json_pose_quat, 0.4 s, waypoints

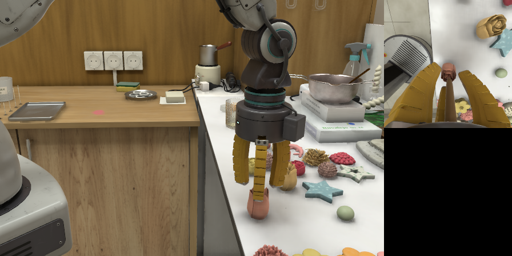R 434 -211 58, 1 0 -100, 87 -49 1, 45. Camera -61 -494 360, 71 62 -33, 66 -75 1
{"arm": {"position": [0.434, -0.211, 0.058], "rotation": [0.004, 0.864, 0.503, 0.002], "gripper": 0.045}}

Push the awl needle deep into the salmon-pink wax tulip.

{"arm": {"position": [0.434, -0.209, 0.051], "rotation": [0.002, 0.864, 0.503, 0.003], "gripper": 0.044}}
